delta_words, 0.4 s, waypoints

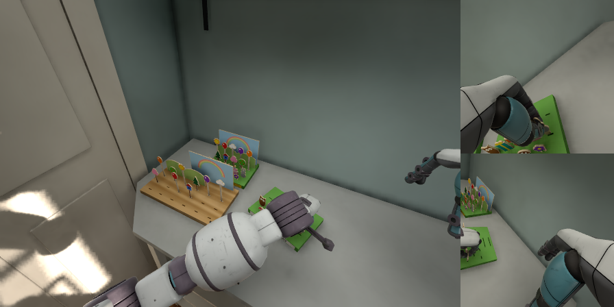R 444 362 305, 0 100 0, 13 0 99, 119, tips 21 -14 152, 30 130 154, 6 130 155. L 234 607 411, 6 99 14, -59 15 -79, 0, tips 22 -49 153, 25 -67 155, 9 -56 78. Base. Head 7 37. Camera 685, 0 61 79, 100 0 0

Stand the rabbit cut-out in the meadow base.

R right 0 L down 6 near 1 tipaway 0t503490497i502512496m500501501 B500500500 E499500
